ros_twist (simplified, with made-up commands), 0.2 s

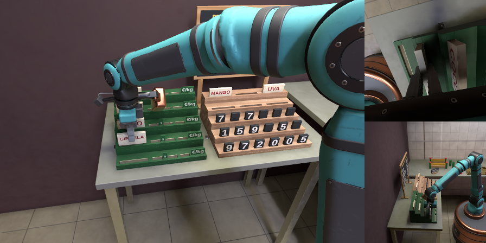R 384 590 42, 0 0 -100, 91 42 1, 10. Camera -169 280 526, 80 20 -57, 25 -97 2

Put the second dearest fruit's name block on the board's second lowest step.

twist: {linear: {x: -0.002, y: 0.001, z: -0.023}, angular: {x: 0.00, y: 0.00, z: 0.00}}
gripper: {position: 0.000}
